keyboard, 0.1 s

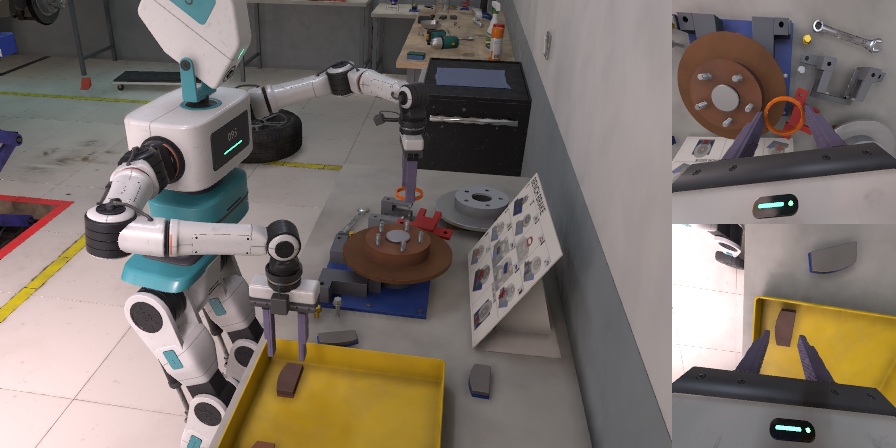R -96 822 1003, 0 100 1, 98 0 -19, 52. L 195 705 1519, 0 100 -1, 0 1 100, 74. Base. Camera 909, 0 47 88, 100 0 0

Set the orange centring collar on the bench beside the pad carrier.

L> d8 r4 w28 q2 x10
